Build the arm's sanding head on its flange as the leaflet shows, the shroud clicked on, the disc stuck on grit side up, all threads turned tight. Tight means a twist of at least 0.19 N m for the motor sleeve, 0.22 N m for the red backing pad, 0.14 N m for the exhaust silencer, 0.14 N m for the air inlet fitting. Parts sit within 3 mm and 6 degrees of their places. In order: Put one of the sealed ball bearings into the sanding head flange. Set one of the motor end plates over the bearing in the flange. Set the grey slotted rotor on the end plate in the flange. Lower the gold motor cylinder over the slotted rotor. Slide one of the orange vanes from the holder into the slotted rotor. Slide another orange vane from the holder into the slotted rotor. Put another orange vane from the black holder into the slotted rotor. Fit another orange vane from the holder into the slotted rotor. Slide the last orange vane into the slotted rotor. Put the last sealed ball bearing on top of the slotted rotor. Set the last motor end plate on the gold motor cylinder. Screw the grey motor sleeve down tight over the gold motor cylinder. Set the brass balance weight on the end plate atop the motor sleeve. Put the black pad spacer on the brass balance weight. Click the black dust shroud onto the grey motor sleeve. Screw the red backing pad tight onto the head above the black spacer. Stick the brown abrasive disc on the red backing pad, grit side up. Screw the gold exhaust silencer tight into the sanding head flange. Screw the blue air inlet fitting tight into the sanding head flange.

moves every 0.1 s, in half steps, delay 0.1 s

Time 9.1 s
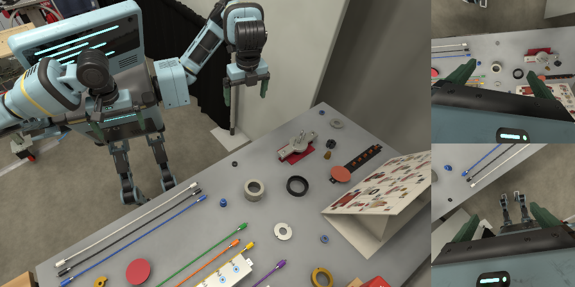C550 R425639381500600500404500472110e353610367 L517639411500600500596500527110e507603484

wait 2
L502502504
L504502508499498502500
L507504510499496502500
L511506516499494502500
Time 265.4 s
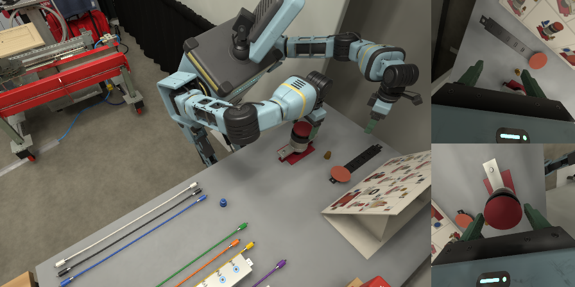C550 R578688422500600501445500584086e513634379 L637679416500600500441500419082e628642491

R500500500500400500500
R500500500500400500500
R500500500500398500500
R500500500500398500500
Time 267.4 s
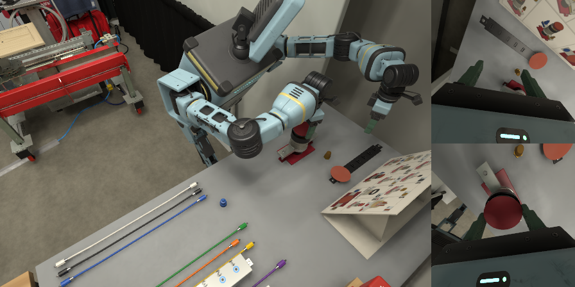C550 R578688422500600500526500403074e516647377 L637679416500600500441500419082e628641491

R500500502500522500490
R500500502500566500490
R500500500500598500500e496486501
R500500500500606500500
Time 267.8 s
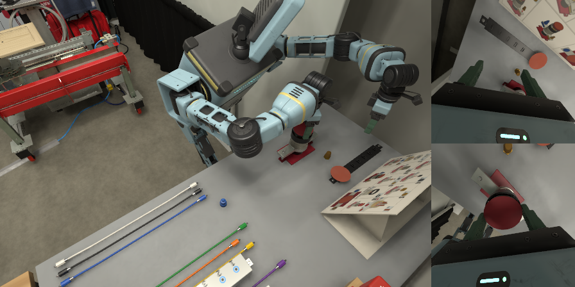C550 R578688422500600500493500400074e516646377 L637679416500600500441500419082e628641491

R500500500500608500500
R500500500500608500500e496480503
R500500500500610500500
R500500500500610500500
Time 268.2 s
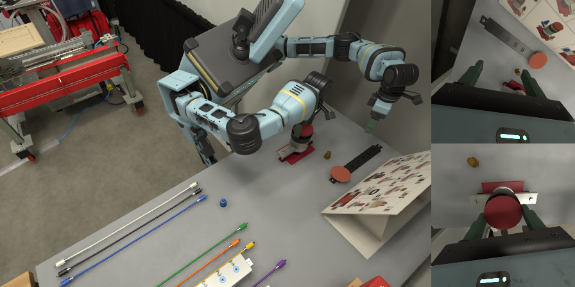C550 R578688422500600500422500438074e515643377 L637679416500600500441500419082e628642491

R500500500500610500500
R500500500500608500500
R500500500500610500500e495476505
R500500498500608500500
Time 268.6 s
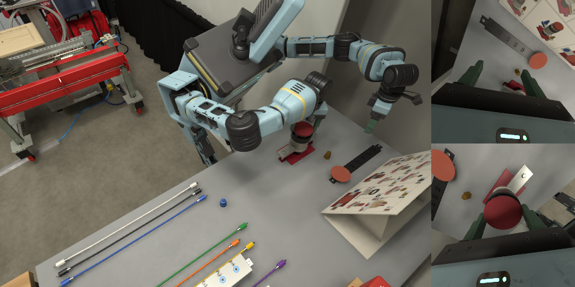C550 R578688422500600501400500507074e514640378 L637679416500600500441500419082e628642491

R498500498500608500500
R498500498500610500500
R498500500500610500500
R498500500500610500500e493472507
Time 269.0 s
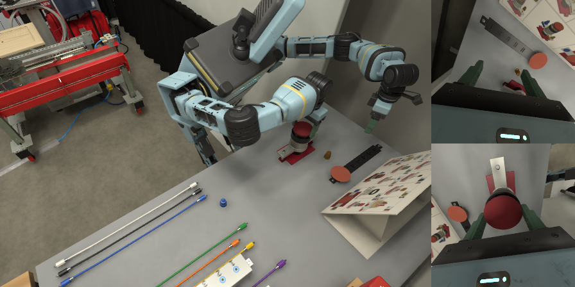C550 R578688422500600501438500578074e513635379 L637679416500600500441500419082e628642491

R498500500500608500500
R498500500500608500500
R498500500500610500500
R498500500500610500500
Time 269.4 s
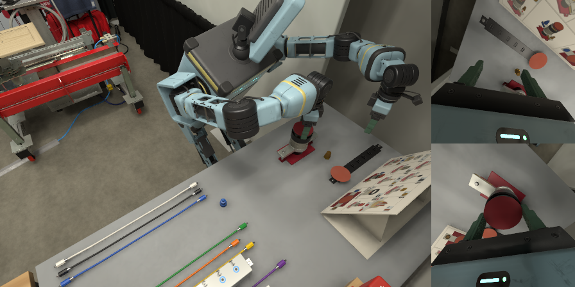C550 R578689422501600501527499596074e512630381 L637679416500600500441500419082e628642491

R498500500500608500500e494470513
R498500500500610500500
R498500502500608500500
R498500502500608500500
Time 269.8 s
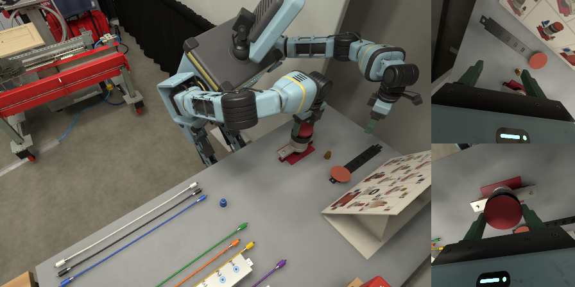C550 R578689421500600500590500544074e511624383 L637679416500600500441500419082e628642491

R498500502502608500500e495466521
R498500502502610500500
R498500502500608500500
R500500502500608500500
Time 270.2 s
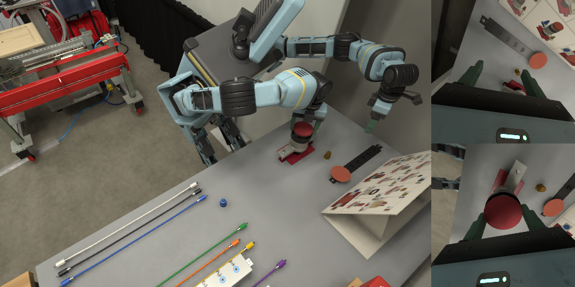C550 R578689421500600501596500472074e510617388 L637679416500600500441500419082e628642491

R500500502500588500500
R500500502500544500500
R500500502500510500500
hold
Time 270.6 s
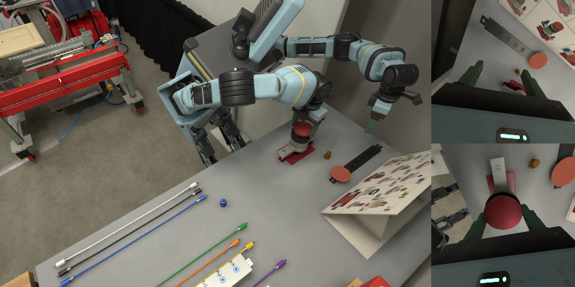C550 R578689421500600500563500422074e510612392 L637679416500600500441500419082e628642491

hold
R500500502500500500512
hold
R500498500500498500500
hold
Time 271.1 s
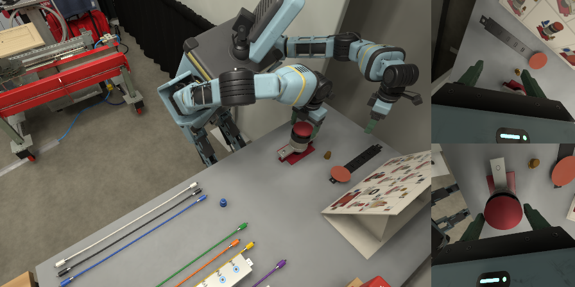C550 R578689422500600500562500422085e510612392 L637679416500600500441500419082e628642491

R500500500500482500500
R500502500500444500500
R500500500500416500500
R500500500500406500500
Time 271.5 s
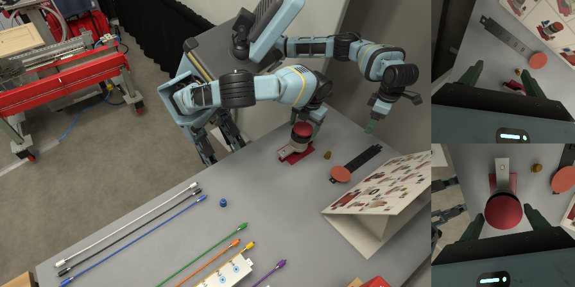C550 R578689422500600500577500436086e510614390 L637679416500600500441500419082e628642491

R500500500500406500500
R500502500500404500500
R500500500500406500500e502520488
R500500498500406500500
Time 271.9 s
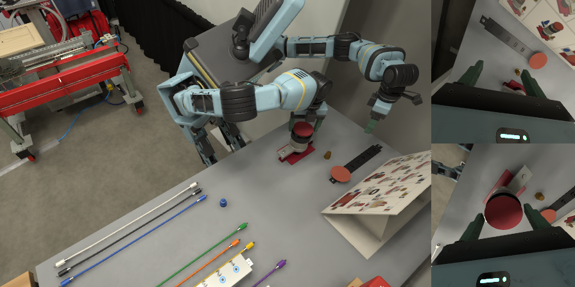C550 R578689422500600501600500493086e511620385 L637679416500600500441500419082e628642491

R500500500500406500500
R500500500500406500500
R500500500500408498500
R500502500500406498500
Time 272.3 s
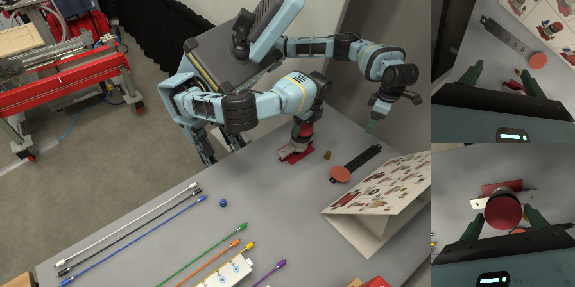C550 R578689422500600501579500562086e511626382 L637679416500600500441500419082e628642491

R500502500500404500500e505518493
R500500500500406500500
R500500500500424500500
R500502500500462500500
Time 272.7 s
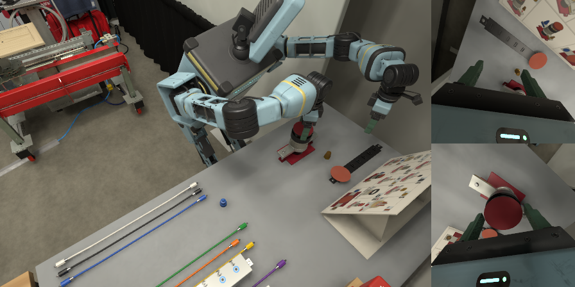C550 R578689422500600501509499600086e512630380 L637679416500600500441500419082e628641491

hold
hold
R500500500500502500460
R500500500500500500460
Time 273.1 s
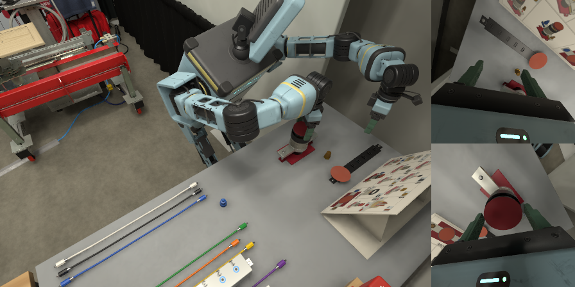C550 R578689422500600501492499600086e512631380 L637679416500600500441500419082e628642491

R500500500500500500460
R500500500500500500490
R500500500500520500490
R500500500500560500490
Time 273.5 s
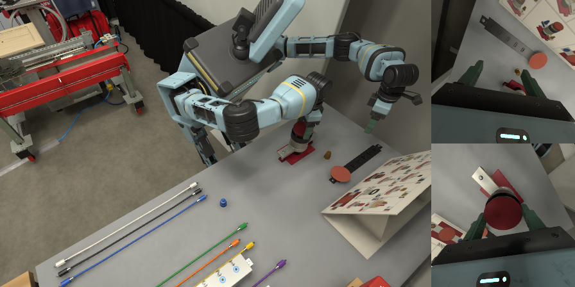C550 R578689422500600501493499600075e512631380 L637679416500600500441500419082e628642491

R500500500500590500500
R500500500500600500500e496472513
R500500500500600500500
R500500500500600500500
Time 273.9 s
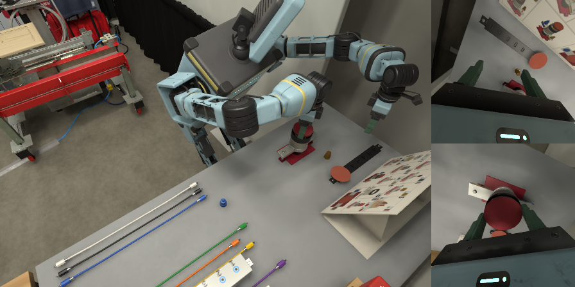C550 R578689422500600501541499591075e512627381 L637679416500600500441500419082e628642491

R500500500500600500500
R500500500500602500500
R500500500500600500500e496472517
R500500500500600500500
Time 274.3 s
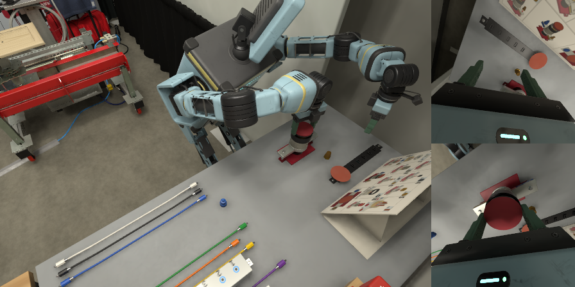C550 R578689422500600500593499536075e511622384 L637679416500600500441500419082e628642491

R500500500500600500500
R500500500500600500500
R498500500500580500500e495472521
R498498500500542500500
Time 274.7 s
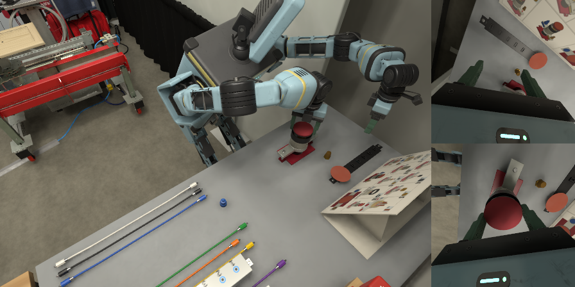C550 R578689422500600500592500461075e510616388 L637679416500600500441500419082e628642491

hold
hold
R498498500500502500512
hold
